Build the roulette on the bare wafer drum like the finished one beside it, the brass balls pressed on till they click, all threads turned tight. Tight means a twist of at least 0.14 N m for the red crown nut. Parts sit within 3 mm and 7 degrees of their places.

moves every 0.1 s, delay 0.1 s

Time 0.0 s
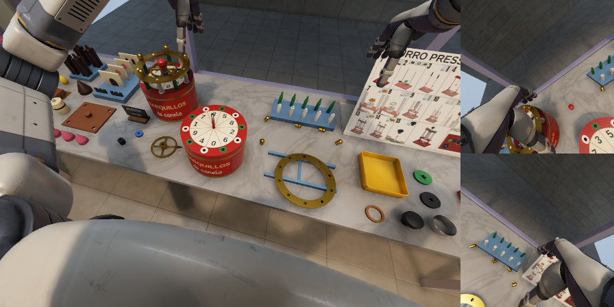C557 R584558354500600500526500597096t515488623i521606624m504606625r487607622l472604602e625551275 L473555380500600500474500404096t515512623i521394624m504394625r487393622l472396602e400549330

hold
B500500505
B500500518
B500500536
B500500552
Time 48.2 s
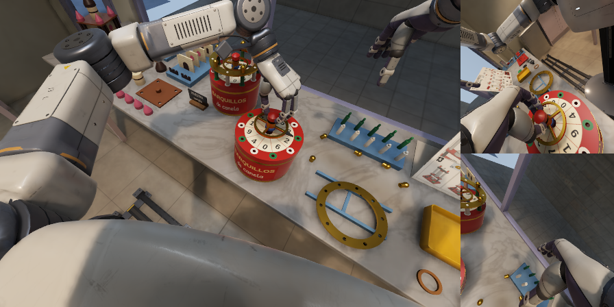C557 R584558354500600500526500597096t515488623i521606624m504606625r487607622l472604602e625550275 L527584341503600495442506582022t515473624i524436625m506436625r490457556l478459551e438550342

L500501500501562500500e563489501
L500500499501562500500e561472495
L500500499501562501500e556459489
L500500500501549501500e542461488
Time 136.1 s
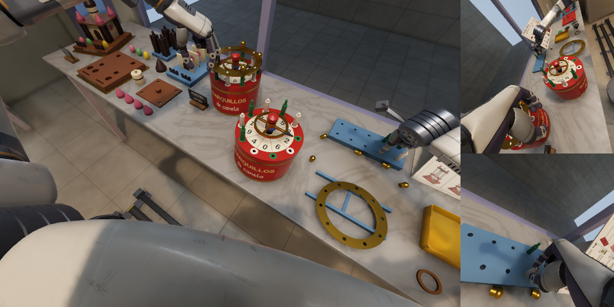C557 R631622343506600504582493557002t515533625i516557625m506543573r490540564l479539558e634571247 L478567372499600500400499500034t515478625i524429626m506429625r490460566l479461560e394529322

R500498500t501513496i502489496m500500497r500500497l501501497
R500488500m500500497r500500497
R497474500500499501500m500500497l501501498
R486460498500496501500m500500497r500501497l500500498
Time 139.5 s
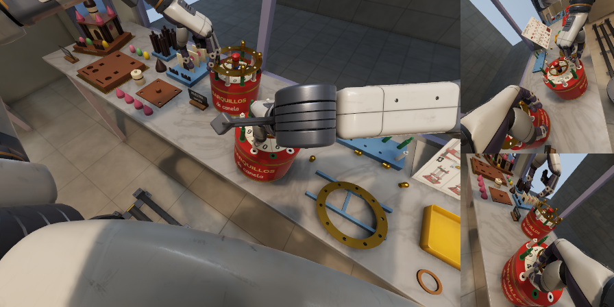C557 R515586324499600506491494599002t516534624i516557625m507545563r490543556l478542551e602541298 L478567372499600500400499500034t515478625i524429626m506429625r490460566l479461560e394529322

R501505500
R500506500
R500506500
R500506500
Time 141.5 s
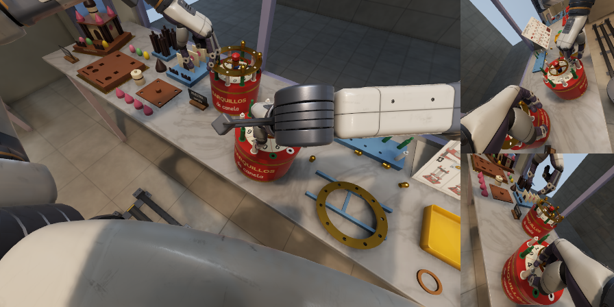C557 R516585324500600505492495600010t516529624i516563625m507545564r490543557l478541551e604541296 L478567372499600500400499500034t515478625i524429626m506429625r490460566l479461560e394529322

R558484514500507500500m500500504r500497505l501498504e544495461
R564489515500508500500m500500503r500497504l501499504e543499456
R565493516500508500500m500500502r500498503l501499504e541503453
R565493516501508500500r500500502
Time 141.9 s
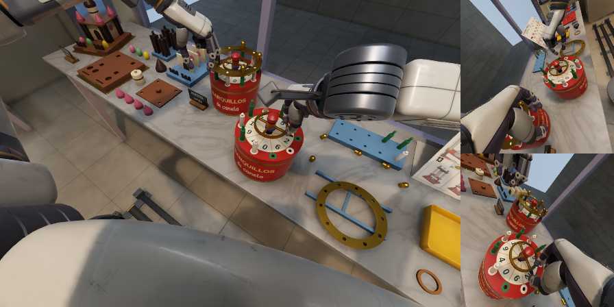C557 R540579330501600505503495600009t515529625i515564626m507543569r490540563l479539557e621540279 L478567372499600500400499500034t515478625i524429626m506429625r490460566l479461560e393529322

R565495516501508500500m500500502r500500502
R566497516500508500500m500500502l500500501
R566499516500507500500m500500502
R566500517501507499500m499500502r500501501e515505464
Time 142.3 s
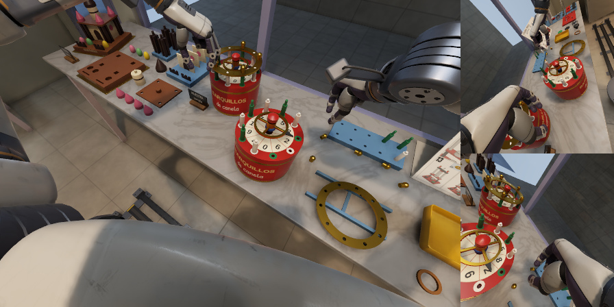C557 R567577337501600505514495599009t515529625i515564626m507543572r490540565l479539559e632543261 L478567372499600500400499500034t515478625i524429626m506429625r490460566l479461560e394529322

R565503517501507499500m499500502e511503469
R564506516501507500500m500501502e509504472
R564513516501508500500
R562519515501508500500
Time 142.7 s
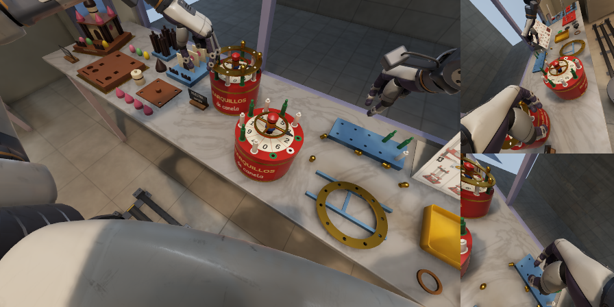C557 R594578344501600506523494597009t515529625i515564626m506543574r490540566l478539560e637545249 L479567372500600500400500500034t515478625i524429626m506429625r490460566l479461560e394529322

R561526515500507499500
R559531515500507499500
R555536514501507500500
R552539513501507500500
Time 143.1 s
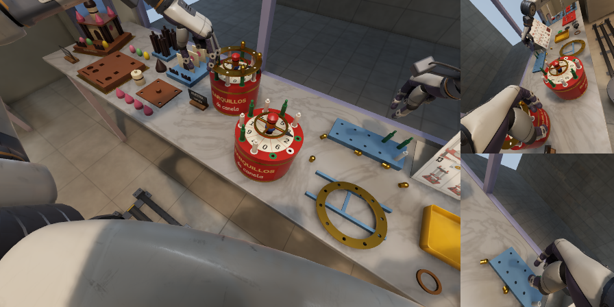C557 R616588349502600505532494595009t515529625i515564626m507544574r490540566l478539560e637549246 L478568372499600500400499500034t515478625i524429626m506429625r490460566l479461560e394529322

R548540512501507500500e499509504
R542540511501506499500e498509507
R528535508501504499500e498509507
R512529503e499507503
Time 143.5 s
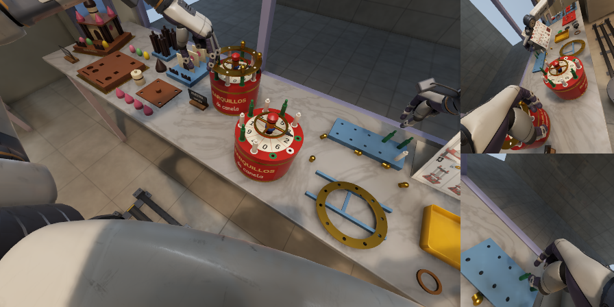C557 R636604354503600506541493591009t515529625i515564626m507544574r490540566l478539560e637553246 L478567372499600500400499500034t515478625i524429626m506429625r490460566l479461560e393529322

R502517501
hold
hold
hold
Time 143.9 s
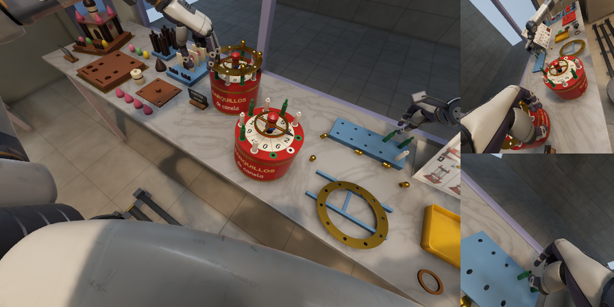C557 R640611355503600506542493590009t515529625i515564626m507544574r490540566l478539560e637554247 L478567372499600500400499500034t515478625i524429626m506429625r490460566l479461560e394529322

R498511501
R498521501
R499526501
R500522501t500505500i501494500
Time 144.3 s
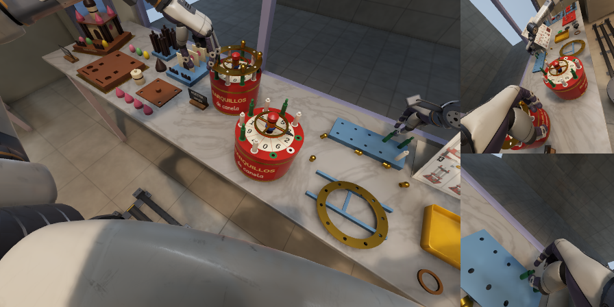C557 R639616355503600506542493590009t515529625i515564626m507544574r490540566l478539560e636556248 L478567372499600500400499500034t515478625i524429626m506429625r490460566l479461560e394529322

R500513500
Rt500505500i501494500
R500500500t500505500i501494500
Rt500504499i500496499
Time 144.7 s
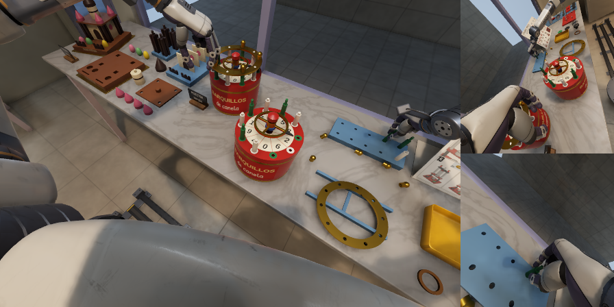C557 R639621355503600506542493590003t515533625i516559626m507544574r490540566l478539560e636558249 L478567372499600500400499500034t515478625i524429626m506429625r490460566l479461560e394529322

Rt500508497i501492497m500500497r500500497l501501498
Ri501492496
R500500500t501511497i502489497m500500497r500500497l501500497
R500497500m500500497r500500497l501500497
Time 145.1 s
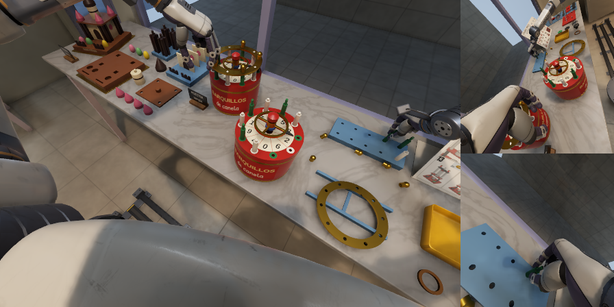C557 R639621355503600506542493590002t515534624i516558625m507544572r490541564l479540558e636558249 L478567372499600500400499500034t515478625i524429626m506429625r490460566l479461560e394529322

R499487500m500500497
R495476499500499500500t501511497i501489496m500500497r500500497l500500498
R477470495500493500500m500500497r500500497l500500498
R458470490500486500500m500500497l500500498
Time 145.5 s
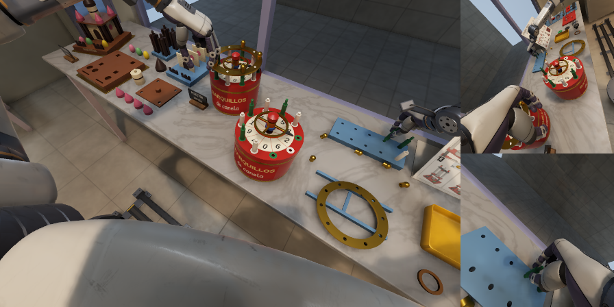C557 R638615355503600506541493591001t515534625i516557626m507544568r490540561l479539555e637555247 L478567372499600500400499500034t515478625i524429626m506429625r490460566l479461560e394529322

R443473487500481500500t502512496m500500497r500501497l500501498
R438476487500480501500t502513496i502488496m500500497l500501498e502490493
R435479487499479501500t502514496m500500497
R435479486499479500500m500501498r500501499l500501499
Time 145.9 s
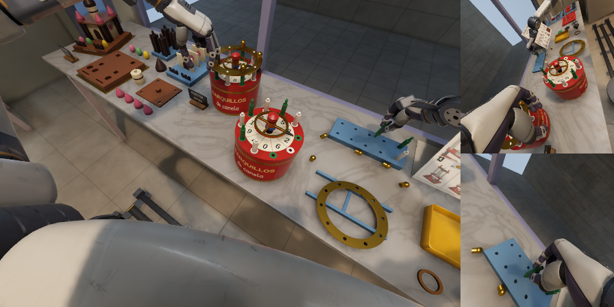C557 R615605350501600507517492598001t515534625i516557626m507544565r490541557l479540552e638552244 L478567372499600500400499500034t515478625i524429626m506429625r490460566l479461560e394529322

R435479486500479500500l500501499
R436479486500479501500
R436479487499479501500i502487495m500500499r499501499
R436478487499479500500e496492520
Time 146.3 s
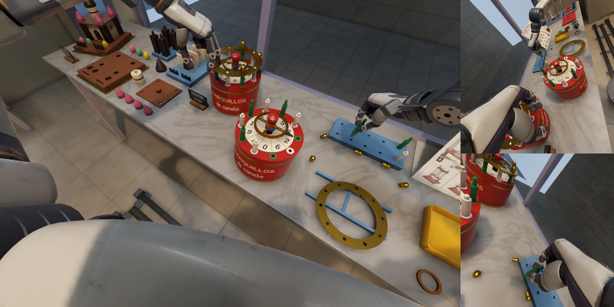C557 R588596344499600507486493599001t515535625i516558626m507545563r490542557l478541551e637551248 L478567372499600500400499500034t515478625i524429626m506429625r490460566l479461560e394529322

R436478487500479500500e494490524
R437479486500479501500e492491527
R439480486499479501500e488492530
R444482488500481501500e487493531
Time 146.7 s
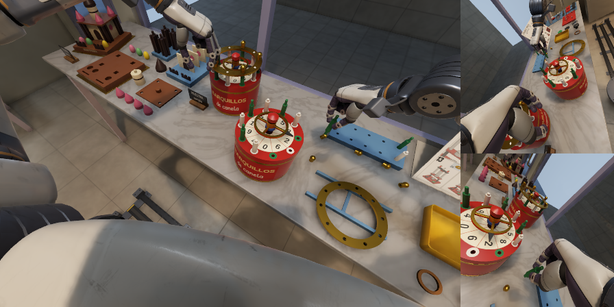C557 R562587338497600506458493590001t515535625i516558626m507545562r490542556l478541551e634547259 L478567372499600500400499500034t515478625i524429626m506429625r490460566l479461560e394529322

R460494492500487500500e489497524
R476506495500493500500
R491509498500497501500
hold
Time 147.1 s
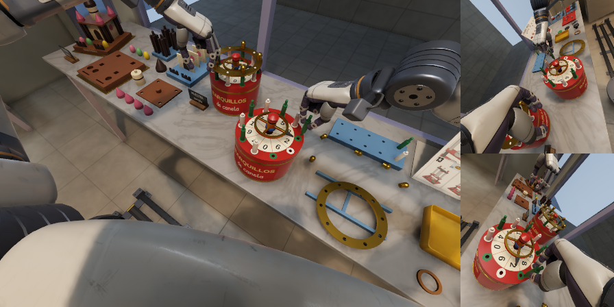C557 R548585335497600506444494583001t515535625i516558626m507545562r490542556l478541551e631546265 L478567372499600500400499500034t515478625i524429626m506429625r490460566l479461560e394529322

hold
hold
hold
R500501499
